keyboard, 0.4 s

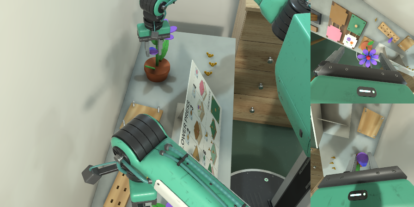R -3 854 960, 0 100 -4, -97 -1 -22, 34. L -25 680 311, 0 100 0, -13 0 99, 110. Base. Camera 1143, 0 77 64, 100 0 0

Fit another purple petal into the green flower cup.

R> d11 r24 w83 e11 x10 L> w1
